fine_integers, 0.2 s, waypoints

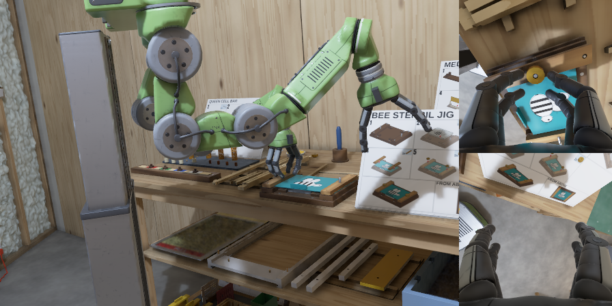R 580 -197 246, 34 0 -94, 83 -47 30, 126, tips 18 -74 147, 18 74 147, -18 74 147, -18 -74 147. L 435 270 66, 0 0 -100, 93 36 0, 37, tips 18 26 146, 18 -27 147, -18 -26 146, -18 26 146. Base. Camera 33 -1184 461, 14 97 -20, 98 -17 -10
57967,-19719,24649,25098,15086,4434,12610,1842,-7392,14664,1842,7376,14669,-1842,7375,14669,-1842,-7377,14668,43454,27021,6565,17730,25906,57,3661,1847,2606,14617,1842,-2655,14690,-1842,-2624,14637,-1842,2622,14643,0,0,0

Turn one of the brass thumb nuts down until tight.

57961,-19726,24640,25095,15086,4427,12610,1842,-7381,14669,1842,7362,14675,-1842,7362,14675,-1842,-7362,14675,44153,27591,6593,10815,29492,55,3670,1847,2606,14612,1842,-2664,14684,-1842,-2632,14631,-1842,2582,14632,-7,-2,3
